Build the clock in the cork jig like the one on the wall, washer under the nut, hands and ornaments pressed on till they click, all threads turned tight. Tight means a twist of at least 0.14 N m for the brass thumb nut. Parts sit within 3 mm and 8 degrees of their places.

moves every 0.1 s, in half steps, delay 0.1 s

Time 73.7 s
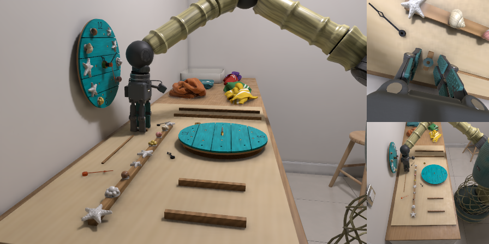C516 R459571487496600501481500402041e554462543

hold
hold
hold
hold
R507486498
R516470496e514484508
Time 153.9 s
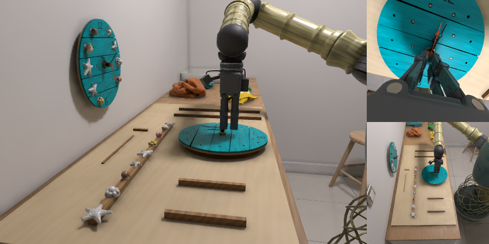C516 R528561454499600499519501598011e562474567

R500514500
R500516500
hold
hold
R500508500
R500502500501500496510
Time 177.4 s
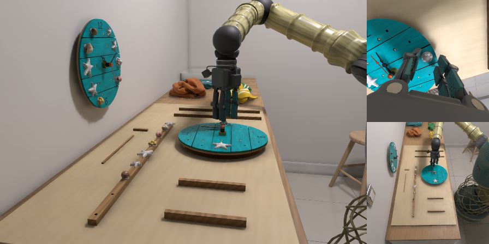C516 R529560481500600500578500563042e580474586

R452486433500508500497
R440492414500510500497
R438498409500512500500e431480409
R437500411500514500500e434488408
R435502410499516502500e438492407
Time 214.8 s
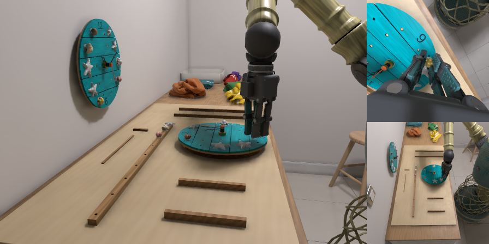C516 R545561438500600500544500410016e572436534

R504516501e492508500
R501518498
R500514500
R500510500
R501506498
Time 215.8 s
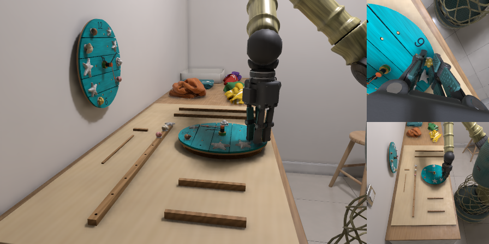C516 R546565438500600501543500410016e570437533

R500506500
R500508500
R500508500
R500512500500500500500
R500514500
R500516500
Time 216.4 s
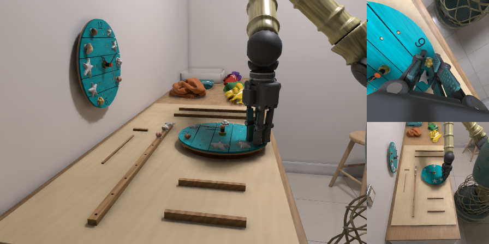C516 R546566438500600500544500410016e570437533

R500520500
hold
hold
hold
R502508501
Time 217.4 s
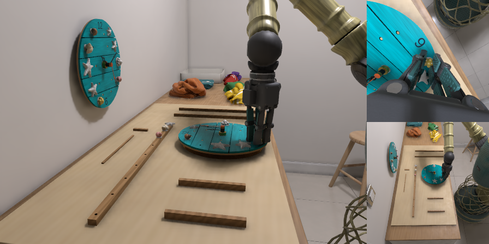C516 R546566438500600500544500410016e570437533

hold
hold
hold
R499498498
R500480500
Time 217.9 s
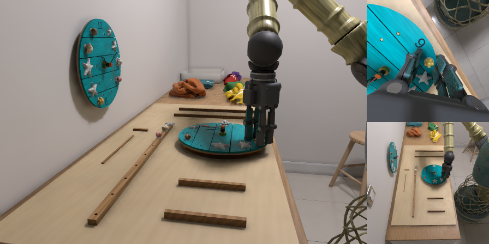C516 R546566438500600500544500410036e570437533

R500464500
R494460500500498500500
R482466504500492500500e506504522
R455476513500474500500e491526535
R430486521500456500500e476546543
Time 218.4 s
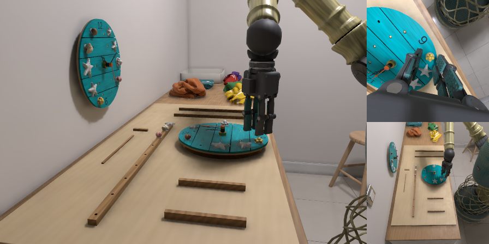C516 R545558439500600500546500411036e573436537

R417494525500440500500e468556541
R417500523500432500500e467560539
R421500522500426500500e468558533
R423502523500424500500e472556528
R423502523499422502500e474554526
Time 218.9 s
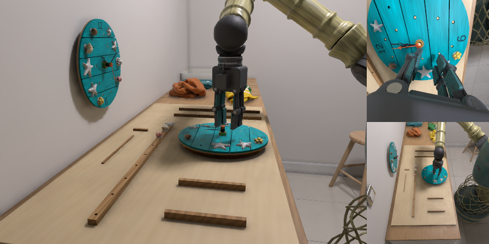C516 R524556445501600500585499448036e565450548

R426500521499422502500e476552520
R426500521499422502500e477548517
R424500521499422502500e476546512
R422502520499422502500e477544508
R421502522499424502500e478544504
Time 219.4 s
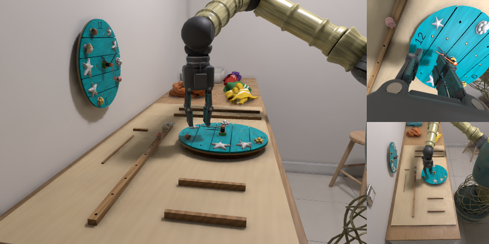C516 R504556451501600500598499518036e558464553

R419504524499430502500e477542500
R419508524499438502500e476540496
R435522520501452502500e477536494
R455534513501468502500
R478528504499484502500
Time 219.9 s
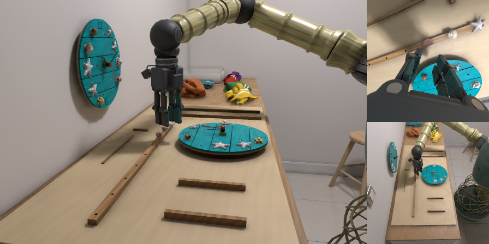C516 R483558458500600500571500570036e552475553

R494516500
R502508499
hold
hold
hold
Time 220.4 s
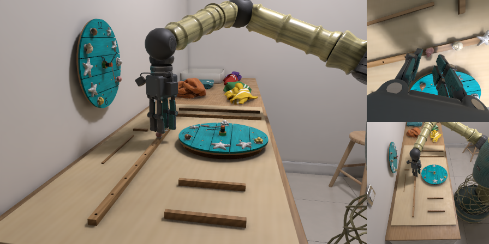C516 R480563458500600500566500575036e551478553

hold
hold
R500500500
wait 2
R492506506
R484512512
R482522514
R484528512
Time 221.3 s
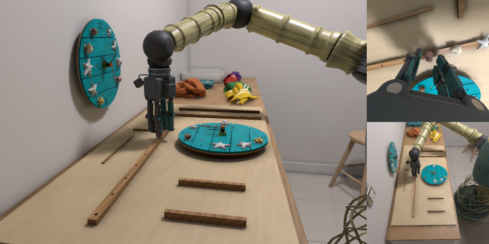C516 R478565460500600500566500575036e550479553

R492522508
R498512501
hold
hold
R500500500502500501473
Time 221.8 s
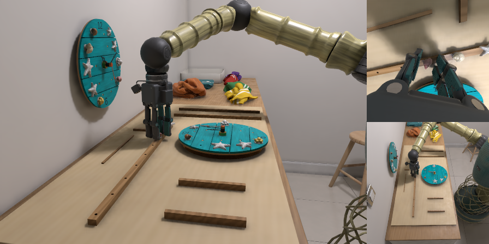C516 R476569461500600500566500575036e549481553

hold
hold
hold
hold
hold
R502484501e503502505
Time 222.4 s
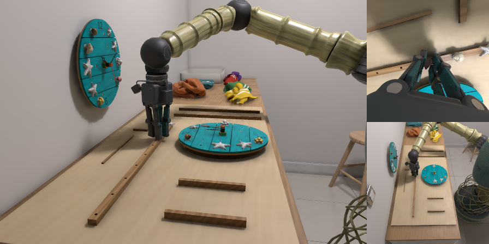C516 R476569461500600500566500575016e549481553

R504466499
R522444502498506499500
R545432502500514500500
R573448505501524498500e537462533
R593476508501534498500e540472542
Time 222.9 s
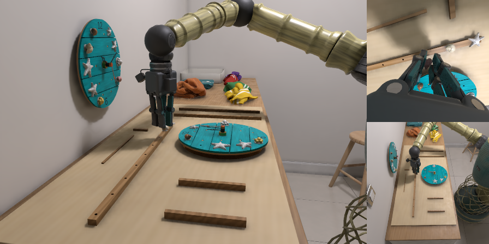C516 R481559462499600500570501572016e553476556

R599496510501540498500e542476544
R601498509501544498500e542474538
R601500509501546498500e540476536
R601500509501546498500e542476536
R601500511499544498500e542476530
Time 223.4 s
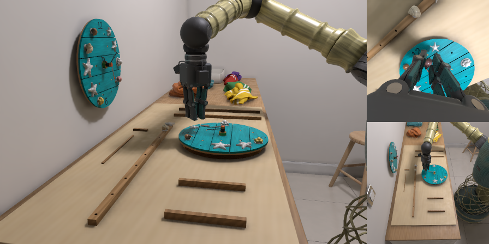C516 R507556464499600500591501542016e565468566

R603500509501544498500e542478530
R604502507501540498500e540480529
R599506508501536498500e536484526
R583512508501526498500
R559520505501516498500
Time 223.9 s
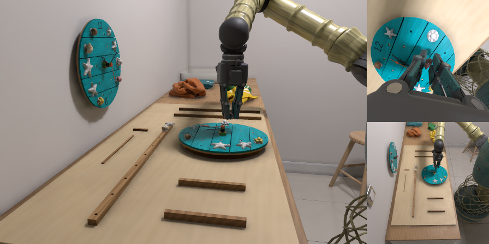C516 R534556467499600500600501505016e576462575

R531520502
R510516501
hold
hold
R501500498
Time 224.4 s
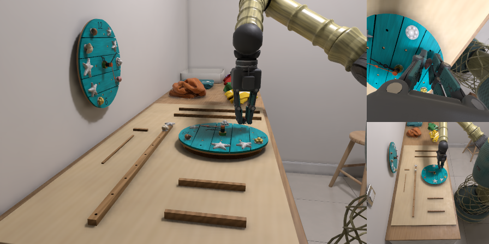C516 R542560468500600500600500498016e577462576

hold
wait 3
R500500515
R501502527
R503502528
R503502521e513514522
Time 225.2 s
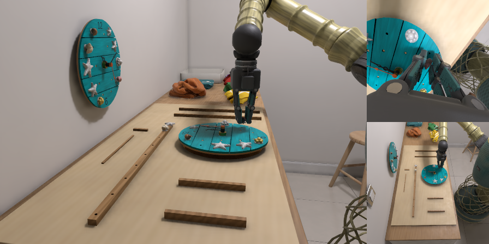C516 R542560471500600500600500498016e579463578

R501508511
R501514502
R500516500
R501514498
R500512500
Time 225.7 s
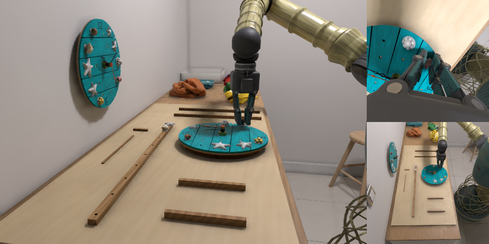C516 R542563474500600500600500498016e580465581

R500508500
hold
R501500498
hold
hold
R500502500
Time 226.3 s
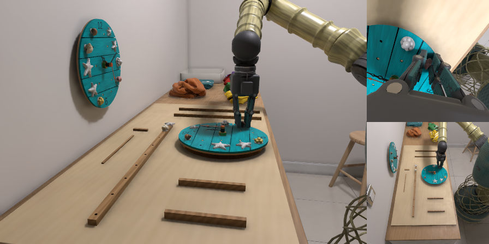C516 R542565474500600500600500498016e580466581

R501506498
R501508498
R501508498
R500512500
R500516500
R500518500
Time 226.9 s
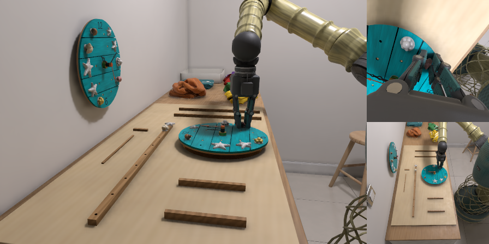C516 R542565474499600500600501498016e579466580

R501520498
hold
hold
R498510499
R498502499
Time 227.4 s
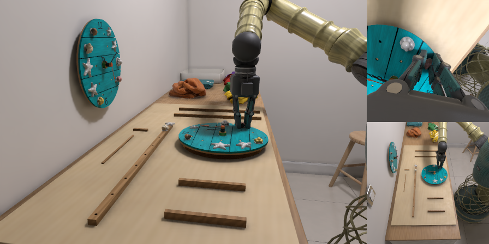C516 R542566474499600501600501498016e579466580

R499500502
R500500500e500508508
Re498508506
R500500500498500499520
hold
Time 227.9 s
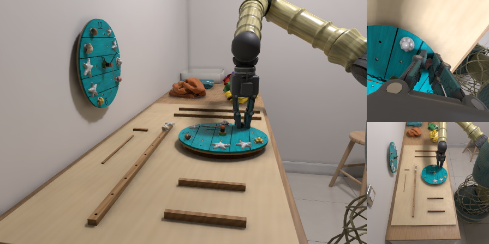C516 R542566474500600500600500498016e579467581

R500500500500500500500
hold
R499496498
R501480498
R498462499
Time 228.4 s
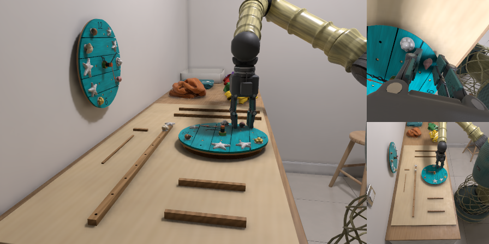C516 R542565474500600500600500498036e579467581

R494458498
R482466499500504500500
R448478501500510500500e490496489
R415486500500516500500e475500479
R397494499500522500500e466500466
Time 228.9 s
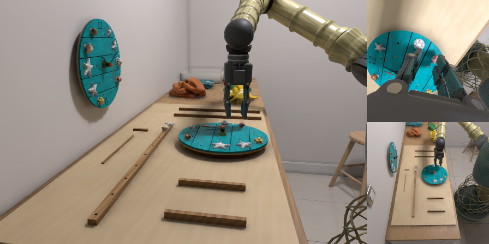C516 R534556474500600500600500493036e581464581

R393498498502526501500e462500463
R392502500502528501500e461502460
R390502499499530502500e461500459
R390502499499532502500e460502456
R390502500501530502500e459504454
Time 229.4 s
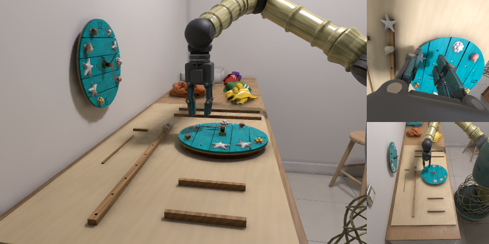C516 R505556474501600500595499469036e571464571

R390506500501528502500e455510451
R395508499499524502500e457514453
R419522499499518502500e462518463
R446534500501510502500
R473530499501504502500
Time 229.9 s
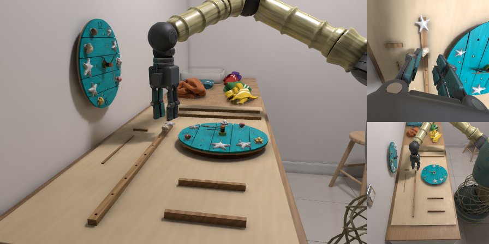C516 R480559474501600500586499449036e560467559

R492518500
R502506501
hold
R501500498
hold
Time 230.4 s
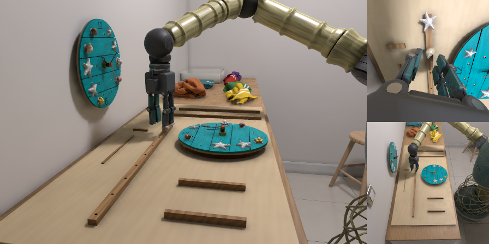C516 R478563474500600500586500448036e558469557

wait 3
R506506508
R510514515
R512524518
R510528515500502500500
R506522508
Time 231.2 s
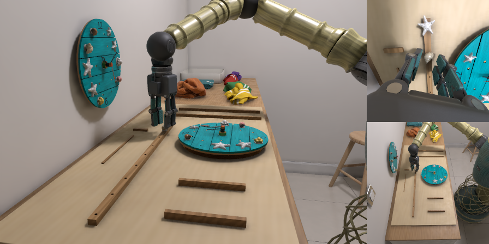C516 R479566477500600500586500448036e559470559

R501512502e498512506
hold
hold
hold
R502500499500500500475
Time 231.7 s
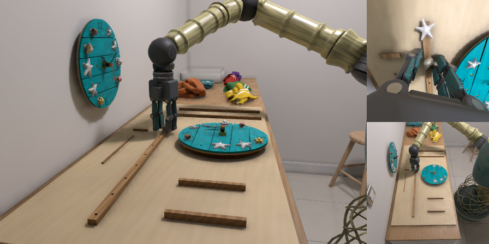C516 R480569478500600500585500448036e558472560

hold
R500500500
hold
hold
hold
hold
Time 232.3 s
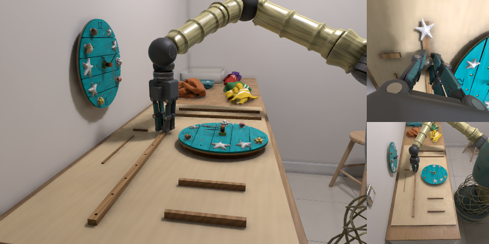C516 R480569478500600500585500448019e559472561

hold
R501482498
R502464494500502500500
R510442480500514500500
R518434463500528500500e511460482
R528452441500544500500e505456466
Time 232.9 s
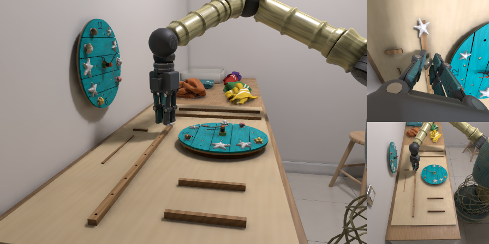C516 R481561475500600500581500442019e560468560

R534478428500558500500e497458451
R537494425501568498500e495458443
R537498425501572498500e496458439
R536498427500572500500e498456437
R537498425500570500500e499456434
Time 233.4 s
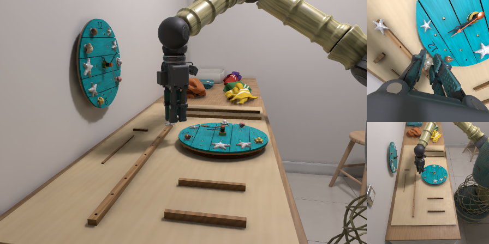C516 R490556456500600500536500407019e560456547

R537500423500568500500e500458430
R535504423500562500500e501462428
R532512436500546500500e498474437
R523520452500530500500
R513520475
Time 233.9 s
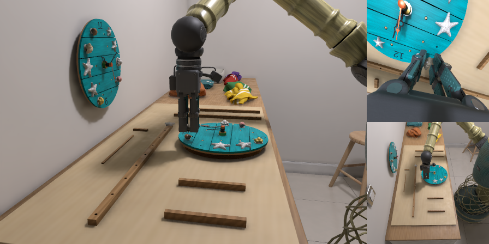C516 R500558437500600501484501401019e560445528

R505514491498504499500
hold
R500502500
hold
hold
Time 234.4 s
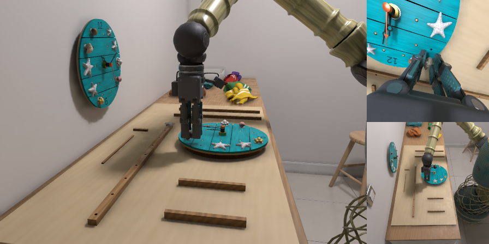C516 R501560435500600500480500402019e559445524

hold
hold
hold
R516500496
R531502492
R532500490
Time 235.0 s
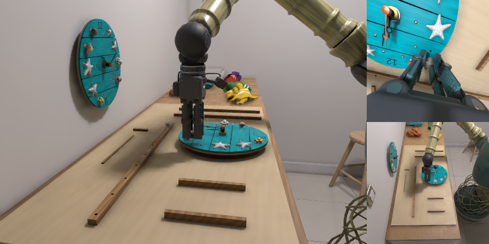C516 R503561435500600500480500402019e559445524

R523502492
R511510497e498502501
R504516499e493508502
R500516500e492508498
R500514500e495506497
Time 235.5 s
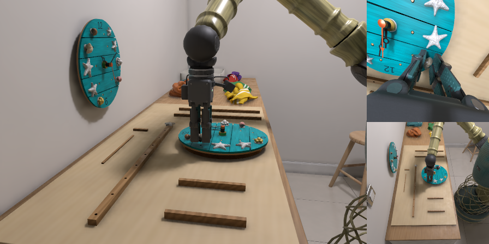C516 R507563433500600500480500402019e560444523

R501510498e497504497
R500508500e496504499
R500504500
hold
hold
R500504500
